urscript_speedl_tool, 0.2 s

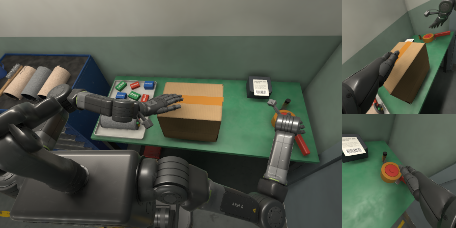R 401 824 398, -16 98 14, 93 10 36, 29, tips 56 104 74, 27 144 96, 5 153 102, -17 144 97, -40 123 85. L -97 678 410, 24 97 -1, -67 16 -72, 30, tips 56 -104 75, 27 -143 96, 5 -154 102, -17 -145 98, -39 -123 85. Base. Camera 945, -10 84 53, 99 12 0

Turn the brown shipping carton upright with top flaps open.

speedl(in_tool([0.086, -0.136, -0.007, 0.31, 0.63, -0.22]), a=5) # right
rq_move(177) # right
set_thumb([0.000, 0.000, 0.000]) # right
set_index([0.000, 0.000, 0.000]) # right
set_middle([0.000, 0.000, 0.000]) # right
set_ring([0.000, 0.000, 0.000]) # right
set_little([0.000, 0.000, 0.000]) # right
speedl(in_tool([-0.054, -0.010, 0.005, 0.42, 0.55, -0.59]), a=5) # left
rq_move(178) # left
set_thumb([0.000, 0.000, 0.000]) # left
set_index([0.000, 0.000, 0.000]) # left
set_middle([0.000, 0.000, 0.000]) # left
set_ring([0.000, 0.000, 0.000]) # left
set_little([0.000, 0.000, 0.000]) # left
set_base([0.000, 0.000, 0.00])
